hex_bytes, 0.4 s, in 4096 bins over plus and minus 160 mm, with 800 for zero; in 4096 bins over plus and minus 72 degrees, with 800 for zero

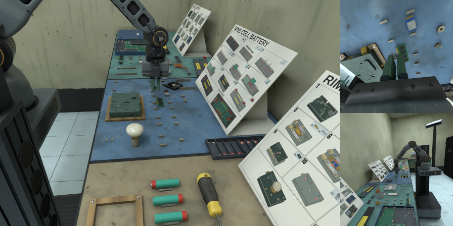R -40 361 801, 1 100 1, 100 -1 3, 8. Base. Camera 1225, 2 51 86, 100 -4 0

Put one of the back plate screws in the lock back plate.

7153C78148057FA75DFFF800800800
